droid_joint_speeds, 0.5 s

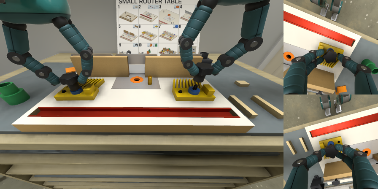R joints 90 58 -60 129 -91 96 -168, 364 -120 110, 0 0 -100, 20 98 0, 21, tips 0 -20 145, 12 18 146, -12 19 146. L joints 104 68 -82 131 -89 79 -167, 367 151 89, 0 0 -100, -30 95 0, 35, tips 0 26 146, 12 -25 147, -12 -25 147. Torso joints 431. Base. Head 0 38. Camera 189 0 179, 79 0 -62, 0 -100 0

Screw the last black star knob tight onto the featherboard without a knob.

[-0.10, 0.05, 0.00, 0.04, -0.10, -0.10, -0.04, 0.95, 0.000, 0.000, 0.000, 0.000, 0.000, 0.000, 0.000, 0.000, 0.000, 0.00, 0.00, 0.00, 0.00, 0.00, 0.00, 0.00, 0.73, 0.000, 0.000, 0.000, 0.000, 0.000, 0.000, 0.000, 0.000, 0.000, 0.000, 0.000, 0.000, 0.000, 0.00, 0.00]
